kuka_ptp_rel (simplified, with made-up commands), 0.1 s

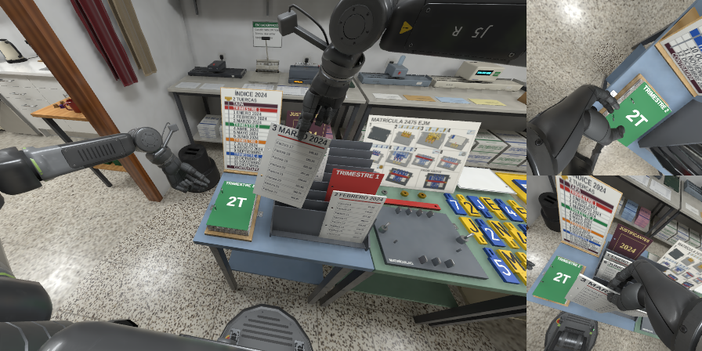R joints 128 24 -105 93 -71 76 -101, 449 -25 373, -28 24 -93, 94 -12 -32, 0, tips 15 41 124, 24 53 126, 7 55 125, -10 42 56, -22 41 51. L joints 97 65 -110 94 112 -63 103, 458 279 137, -4 -86 -51, -15 -50 85, 33, tips 15 -23 124, 24 -71 126, 6 -71 125, -10 -41 65, -22 -40 58. Torso joints 375. Base. Head 8 45. Camera 74 14 600, 70 10 -71, 14 -99 0

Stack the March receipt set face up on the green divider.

R: PTP_REL {A1 -1.09, A2 -1.59, A3 -0.30, A4 -3.12, A5 3.13, A6 -0.08, A7 0.01}
L: PTP_REL {A1 0.24, A2 0.60, A3 1.39, A4 0.50, A5 1.42, A6 0.23, A7 -3.57}
L: GRIP(33.0)
L: SET_ring({ring_x 0.0, ring_y 0.4, ring_z 0.9})
L: SET_little({little_x 0.8, little_y 0.1, little_z 1.1})
